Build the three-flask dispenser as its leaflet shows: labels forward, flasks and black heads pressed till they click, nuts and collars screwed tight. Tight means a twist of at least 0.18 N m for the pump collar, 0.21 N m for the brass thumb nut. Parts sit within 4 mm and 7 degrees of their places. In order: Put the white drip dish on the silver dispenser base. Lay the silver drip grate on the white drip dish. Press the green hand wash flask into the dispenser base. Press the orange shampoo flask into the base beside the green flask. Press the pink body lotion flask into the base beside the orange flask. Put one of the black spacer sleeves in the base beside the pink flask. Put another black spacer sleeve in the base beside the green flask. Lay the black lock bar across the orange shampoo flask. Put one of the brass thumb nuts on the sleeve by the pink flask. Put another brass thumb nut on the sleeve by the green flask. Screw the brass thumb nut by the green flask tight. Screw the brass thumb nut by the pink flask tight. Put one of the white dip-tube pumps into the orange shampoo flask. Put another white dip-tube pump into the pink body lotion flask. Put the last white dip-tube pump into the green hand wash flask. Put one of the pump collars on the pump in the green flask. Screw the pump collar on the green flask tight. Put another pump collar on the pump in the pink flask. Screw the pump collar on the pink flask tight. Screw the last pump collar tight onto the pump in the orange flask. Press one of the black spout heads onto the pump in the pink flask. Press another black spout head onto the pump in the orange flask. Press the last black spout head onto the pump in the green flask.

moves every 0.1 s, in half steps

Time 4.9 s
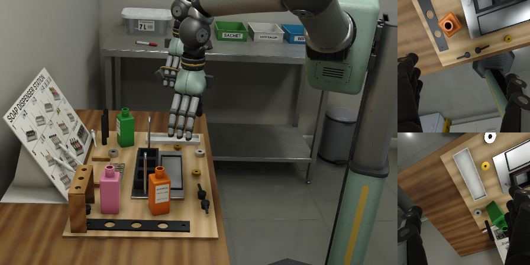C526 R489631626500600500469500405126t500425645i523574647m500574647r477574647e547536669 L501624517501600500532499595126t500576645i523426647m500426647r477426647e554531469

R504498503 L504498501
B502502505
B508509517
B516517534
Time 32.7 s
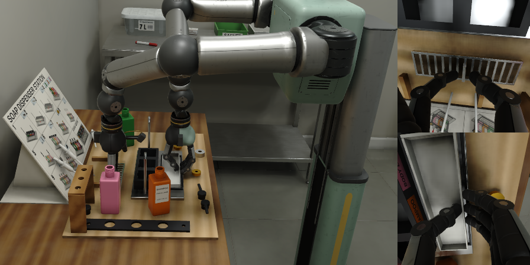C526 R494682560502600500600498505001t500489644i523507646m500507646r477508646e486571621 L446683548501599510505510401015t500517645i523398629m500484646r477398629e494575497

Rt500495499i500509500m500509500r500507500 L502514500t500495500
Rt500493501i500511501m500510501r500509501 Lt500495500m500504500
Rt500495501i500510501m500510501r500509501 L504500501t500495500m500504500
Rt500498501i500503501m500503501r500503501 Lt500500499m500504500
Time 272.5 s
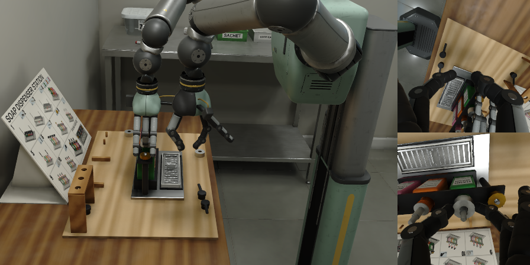C526 R469650541499600500494500400028t500477644i523584643m500522646r477584642e491553607 L501631499501600501407501462022t500520645i523398629m500481647r477397629e538533440

R500500502498608500500e500502500
R500500502500606500500r500496502e500504498
R502500502500608500500i500497501e501502496
R502500502500602500500t500511496i500497501m500481493
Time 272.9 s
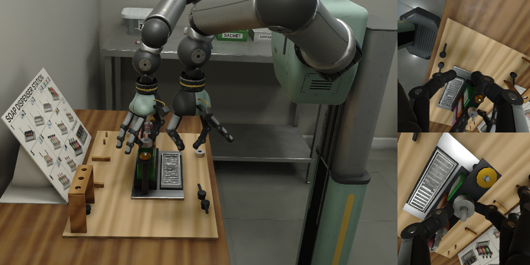C526 R469650541500600500423500436028t500477644i523583643m500522646r477578645e491553607 L501631499501600501407501462022t500520645i523398629m500481647r477397629e538533440

R501498504500564500500t500504499i500500501m500494498r500501500
R501496504500514502500t500499500i500502499m500501500r500502499
R502498502500458502500r500501499e505484495
R502498502500414500500i500499500m500501500
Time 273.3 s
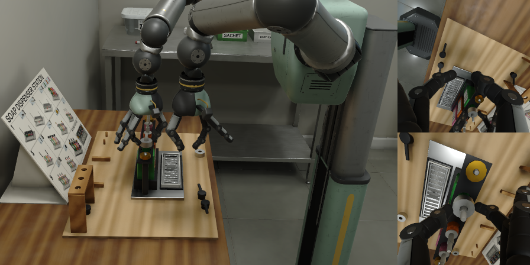C526 R469650541499600500415500448031t500475644i523582644m500524647r477579644e491553608 L501631499501600501407501462022t500520645i523398629m500481647r477397629e538533440

R502496502498394500500t500499500i500497501
R502496502498392500500t500498500i500504497m500502500e510468489
R502498502500392500500t500496500m500504500
R504496503500392500500
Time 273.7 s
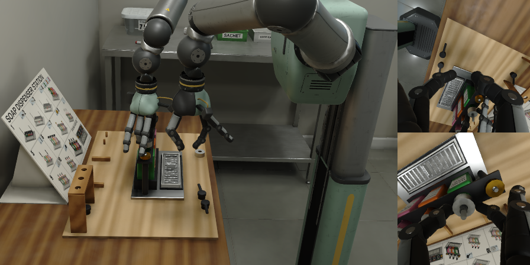C526 R469650541500600500477500403036t500473645i523577647m500526647r477579644e493546606 L501631499501600501407501462022t500520645i523398629m500481647r477397629e538533440

R504496503500390500500t500498500i500512492r500509495
R502498502500392502500i500520487r500513493e515470482
R502500502500392500500i500516489r500517489
R502498502500392500500i500511492r500514491
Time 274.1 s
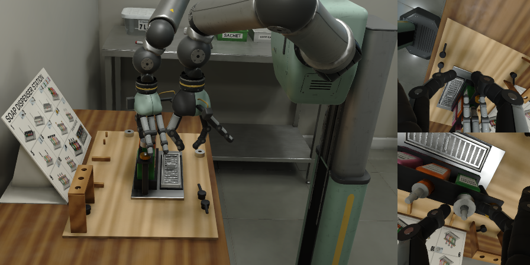C526 R469650541499600500556500417040t500471645i523592638m500528647r477592637e496540602 L501631499501600501407501462022t500520645i523398629m500481647r477397629e538533440

R504498501498392500500i500510492r500510493e507488491
R504498503500392500500t500499501i500508493r500505496e500500498
R501498504500394500500i500506495r500502498e498506498
R502500502500392500500t500499500e499506496
